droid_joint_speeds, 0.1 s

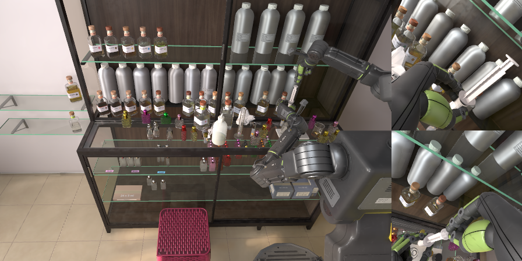R joints 106 -5 -85 49 65 -89 68, 627 41 334, 0 0 -100, 96 -27 0, 0, tips 15 43 124, 24 50 125, 6 51 125, -10 41 60, -22 40 55. L joints 31 12 -40 100 -27 -57 133, 627 44 190, 76 -60 -22, -62 -78 0, 15, tips 15 -31 125, 24 -60 126, 7 -60 125, -10 -43 56, -22 -41 51. Torso joints 435. Base. Camera -468 614 913, 77 -5 -64, -4 -100 3

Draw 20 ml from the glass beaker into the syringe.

[-0.09, 0.11, -0.02, 0.33, -0.05, -0.04, 0.22, 1.00, 0.000, 0.000, 0.000, 0.000, 0.000, 0.000, 0.000, 0.000, 0.000, 0.000, 0.000, 0.000, 0.000, 0.000, 0.000, -0.11, 0.02, -0.03, 0.13, -0.04, -0.07, -0.04, 1.00, 0.000, 0.000, 0.000, 0.000, 0.000, 0.000, 0.000, 0.000, 0.000, 0.000, 0.000, 0.000, 0.000, 0.000, 0.000, 0.000, 0.000, 0.000, 0.00]
